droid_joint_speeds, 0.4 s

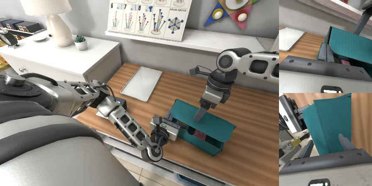R joints 100 -1 -115 69 115 -73 -32, 459 42 191, -10 1 -99, 99 8 -10, 83. L joints 43 33 -106 108 -48 -99 115, 435 137 126, 99 16 -3, 16 -99 6, 1. Torso joints 470. Base. Head 40 46. Camera 101 53 564, 53 45 -72, 64 -77 0

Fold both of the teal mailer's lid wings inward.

[-0.06, -0.14, 0.01, -0.20, 0.02, -0.12, -0.09, 0.24, 0.00, 0.00, 0.00, 0.00, 0.00, 0.00, 0.00, 1.00, 0.000, 0.000, 0.000, 0.000, 0.00, 0.00]
